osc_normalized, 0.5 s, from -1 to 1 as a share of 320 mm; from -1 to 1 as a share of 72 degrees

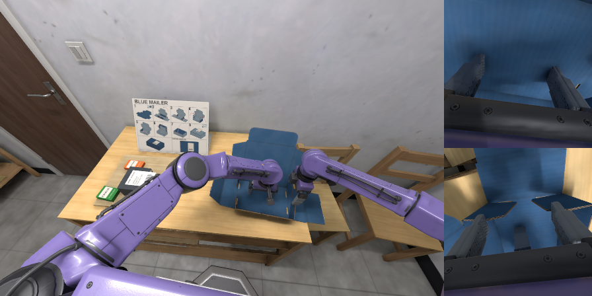R 494 -244 92, 1 0 -100, -100 -1 -1, 94. L 504 -113 16, 9 0 -100, 0 100 0, 94. Base. Head 9 48. Camera 121 14 730, 66 10 -74, 16 -99 0

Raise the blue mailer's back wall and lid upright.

[-0.054, 0.006, 0.008, -0.002, 0.064, -0.018, -1.00, 0.000, 0.000, -0.003, 0.000, 0.000, 0.000, -1.00, 0.000, 0.000, 0.001, 0.000, 0.000]
